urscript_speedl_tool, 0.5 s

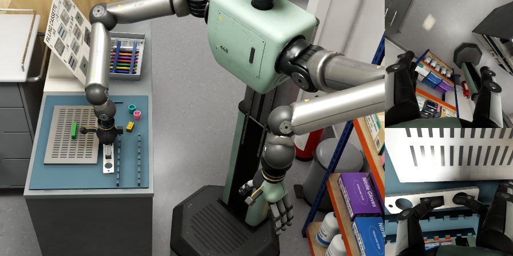R -222 1476 1251, -1 100 7, -12 -7 99, 15, tips 0 -19 129, 23 98 133, 0 14 131, -23 103 129. L 265 1136 780, 0 100 0, -68 0 74, 126, tips 0 76 145, 23 -74 147, 0 -74 147, -23 -74 147. Base. Camera 1487, 5 73 68, 100 -6 0

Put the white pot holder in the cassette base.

speedl(in_tool([0.000, 0.003, -0.019, 0.00, 0.00, 0.00]), a=5) # right
rq_move(255) # right
set_thumb([0.000, 0.024, -0.014]) # right
set_index([0.000, -0.025, 0.021]) # right
set_middle([0.000, -0.035, -0.024]) # right
set_ring([0.000, -0.020, 0.018]) # right
speedl(in_tool([0.000, 0.000, 0.000, 0.00, 0.00, 0.00]), a=5) # left
rq_move(0) # left
set_thumb([0.000, 0.000, 0.000]) # left
set_index([0.000, 0.000, 0.000]) # left
set_middle([0.000, 0.000, 0.000]) # left
set_ring([0.000, 0.000, 0.000]) # left
set_base([0.000, 0.000, 0.000])
